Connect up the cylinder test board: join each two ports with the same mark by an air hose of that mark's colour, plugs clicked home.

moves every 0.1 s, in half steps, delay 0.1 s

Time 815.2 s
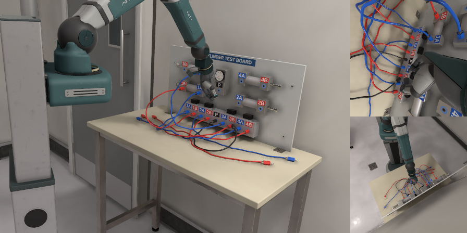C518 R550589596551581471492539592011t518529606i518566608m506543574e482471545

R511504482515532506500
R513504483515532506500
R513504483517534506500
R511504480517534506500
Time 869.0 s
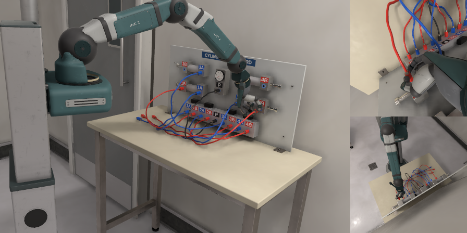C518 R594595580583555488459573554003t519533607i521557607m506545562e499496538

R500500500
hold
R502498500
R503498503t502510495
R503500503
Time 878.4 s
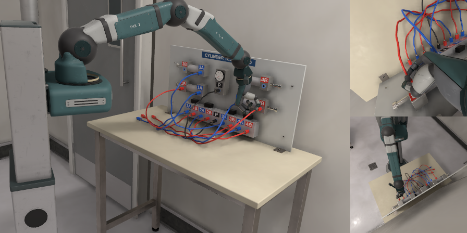C518 R592595579577563488447573543000t518536606i519551608m506545563e500498538

Rt502521487i505480484m500500499
Rt502519489i504482487
Rt501516491i503485489m500501499
R500500500t501512494i503490492m500500501
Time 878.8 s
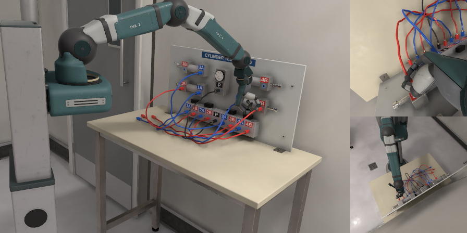C518 R592594579576563488447573543000t518536606i519551608m506545562e500498538

R500500502t500501498i500504497m500498504
Rt499490500i498517499m500500508
Rt498488499i497520500m500499508
R498500500t498485502i498517501
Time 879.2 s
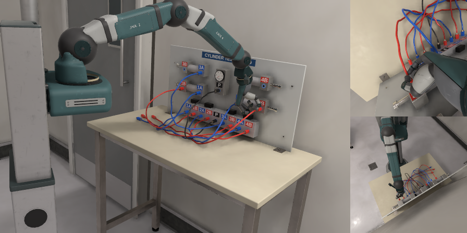C518 R592594579576563488447573543005t518532606i518561607m507544568e500499538

Rt499492501i499507500m500499505
Rt500497501
hold
R486488498
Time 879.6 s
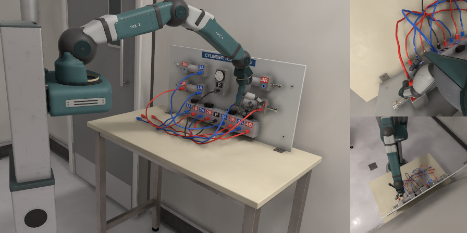C518 R592594579576563488447573543021t517522607i517572607m507543574e500498538

R468474498500498500500
R446460484500500500500
R433454462502506500500
R424466450506516500500
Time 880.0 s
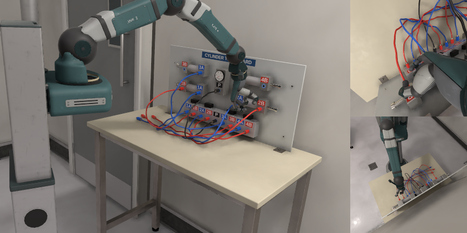C518 R584589577576563488447573543020t517522607i517572607m507543574e497490537

R420484451510528501500
R420500457514534502500
R423508464516536502500
R426512467516536502500
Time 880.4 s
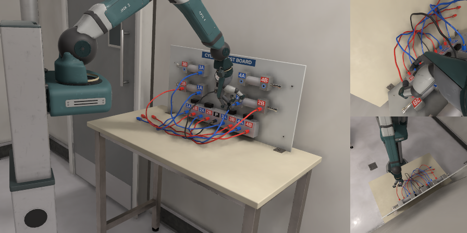C518 R568586567573565479457568559020t517522607i517572607m507543574e488473532

R430512468516534502500
R429512470516534502500
R429512470518536503500
R428512475518536503500
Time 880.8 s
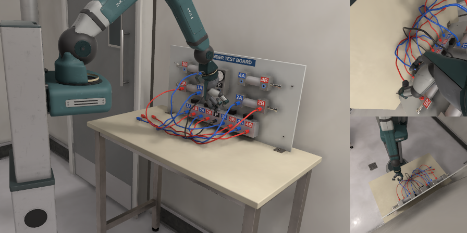C518 R552589559566569469473559576020t517522607i517572607m507543574e481465529

R426510481520534503500
R423510495519532505500
R421508511521530505500
R417508533525528506500
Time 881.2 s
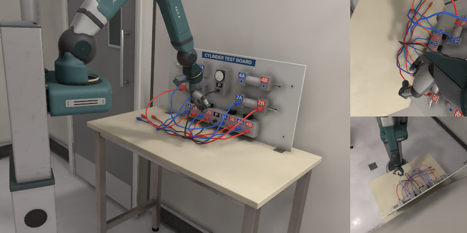C518 R536591556556575465492547588020t517522607i517572607m507543574e475460527

R415506551527526507500
R412504562529524509500
R410504568528522511500
R410504570528520513500
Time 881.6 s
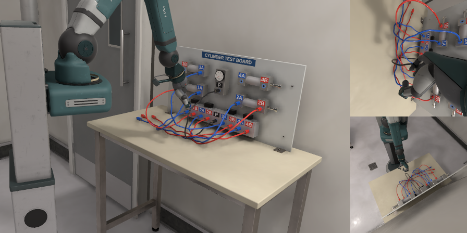C518 R518592567545584471508529595020t517522607i517572607m507543574e469458530

R410504570529520516500
R409504572529520516500
R409504572530518518500
R410504570528518520500
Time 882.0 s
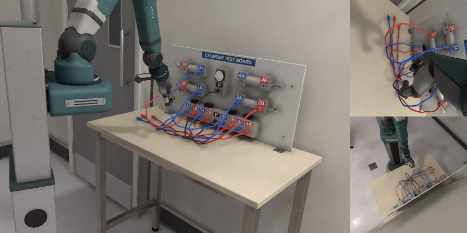C518 R499594581532593484519510598020t517522607i517572607m507543574e462457536

R410504568527518523500
R412506569527516523500
R412506569527516525500
R415506567526516527500
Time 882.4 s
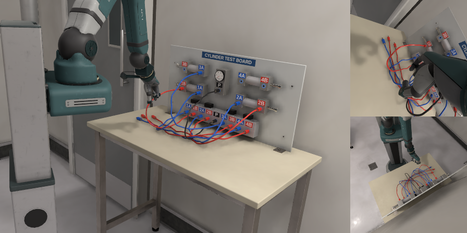C518 R481595595516599500531495595020t517522607i517572607m507543574e456459543

R417506566524516529500
R427510566522516528500
R440514567522518528500
R456520569522520528500
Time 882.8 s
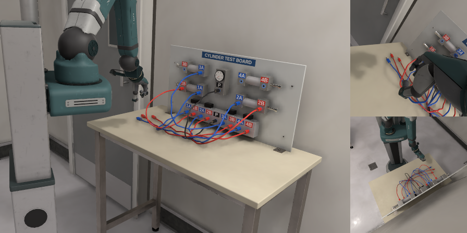C518 R465596609497599515544488589020t517522607i517572607m507543574e450463551

R470526569520520528500
R483532568518522527500
R495534569516524527500
R501536570516524527500
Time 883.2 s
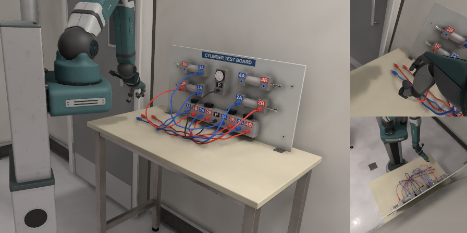C518 R459602624481594530560487579020t517522607i517572607m507543574e448471561

R505538571516524527500
R507538570516524527500
R510540566516524527500
R518542560516524525500
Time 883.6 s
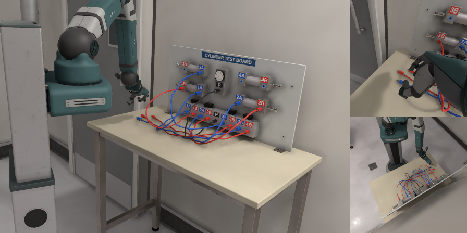C518 R459610640469584544575493566020t517522607i517572607m507543574e449483570

R532546552514524524500
R544544532510522517500
R551536509506516508500
R540522496503510503500
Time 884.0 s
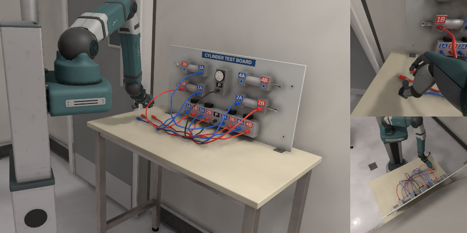C518 R465619650465575556585500553020t517522607i517572607m507543574e452497576

hold
hold
hold
R502500499
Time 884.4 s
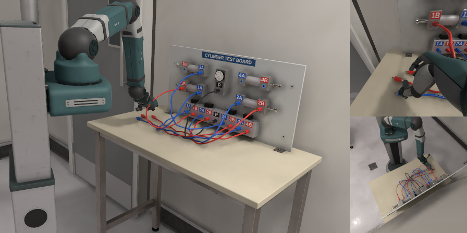C518 R469621649466574558586500551020t517522607i517572607m507543574e455500576

hold
hold
R500500498
hold
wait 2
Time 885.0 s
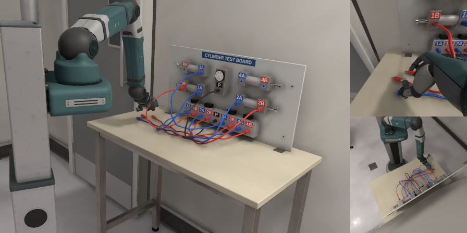C518 R469621649466574558586500551020t517522607i517572607m507543574e455500576

R502516509498498500500t500505500i500496501
R504532517
R505540522499498498500i500495501
R505538520499498498500i501495500
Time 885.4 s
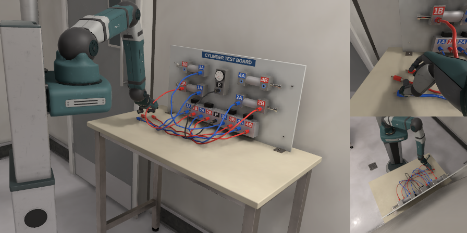C518 R470624651466575557586500551016t517525607i517569608m507543574e455503577

R502536515498498500500i501495500
R502534509t500502500
R501526504t501503500
R500520500t499500499i500499499
